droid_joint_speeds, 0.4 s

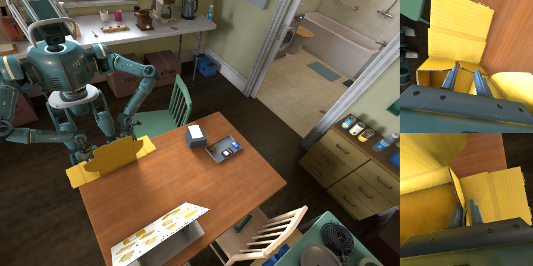R joints 76 22 -108 96 49 -65 -94, 485 -53 26, 39 2 -92, 5 -100 0, 18. L joints 97 38 -124 103 75 -56 -16, 478 184 74, 21 1 -98, 98 6 21, 38. Torso joints 395. Base. Camera 1241 -14 1147, -47 46 -76, 55 82 16

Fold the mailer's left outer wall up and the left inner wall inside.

[-0.02, -0.06, 0.00, -0.05, 0.00, 0.00, 0.01, 0.89, 0.00, 0.00, 0.00, 0.00, 0.00, 0.00, 0.00, 0.65, 0.000, 0.000, 0.000, 0.000]
